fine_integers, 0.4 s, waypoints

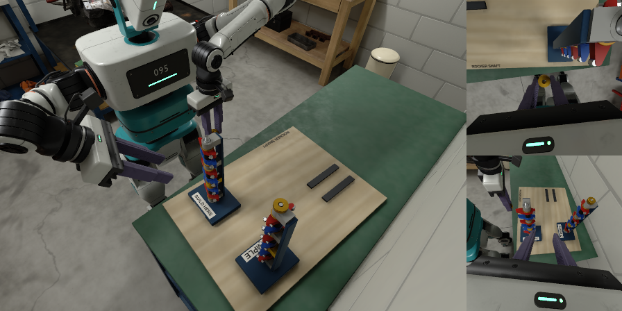R 460 -189 370, 17 64 -75, 97 -26 0, 47. L 328 48 225, 1 1 -100, 6 -100 -1, 30. Base. Camera 832 -311 835, -49 43 -76, 66 76 1
46030,-18932,36957,-20499,-15773,-7826,4666,32755,4822,22481,-31349,-881,-84,3034,0,0,0

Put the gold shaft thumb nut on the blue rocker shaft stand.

46021,-18942,36961,-20496,-15771,-7837,4666,32764,-2621,29973,-30366,-8026,-21,40,-22,0,-2
